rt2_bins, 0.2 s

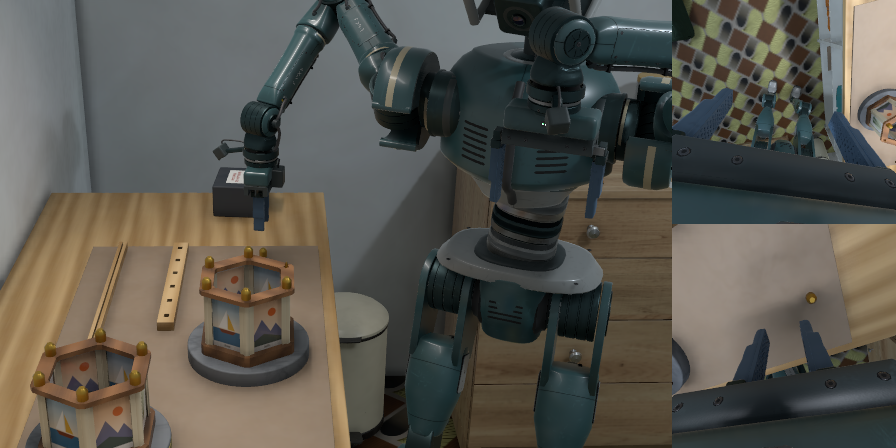R 50 -499 112, 1 0 -100, -96 -26 -1, 36. L 486 113 439, 0 0 -100, 0 -100 0, 110. Base. Camera 1663 298 934, -84 -33 -42, -38 93 2

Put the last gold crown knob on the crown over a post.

0 106 119 103 128 128 128 172 128 128 128 128 128 128 0 128 128 128
